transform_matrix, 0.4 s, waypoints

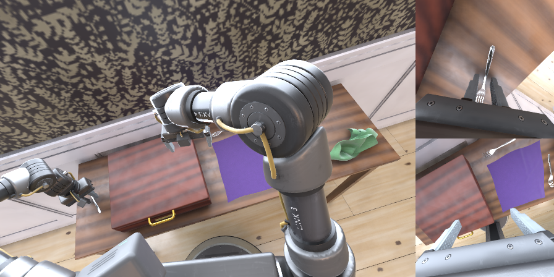R 457 -6 268, 0 0 -100, 0 -100 0, 110. L 412 473 20, 0 0 -100, -53 85 0, 26. Base. Camera 115 -123 883, 50 9 -86, -8 -99 -15
right matrix: 1.000 0.000 0.000 0.457 0.000 -1.000 0.000 -0.006 0.000 0.000 -1.000 0.268; gripper: 0.110
left matrix: -0.848 -0.531 -0.002 0.412 -0.531 0.848 0.000 0.473 0.001 0.001 -1.000 0.020; gripper: 0.026
base: 0.000 0.000 0.000

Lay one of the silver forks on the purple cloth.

left matrix: -0.848 -0.531 0.000 0.412 -0.531 0.848 0.000 0.473 0.000 0.000 -1.000 0.012
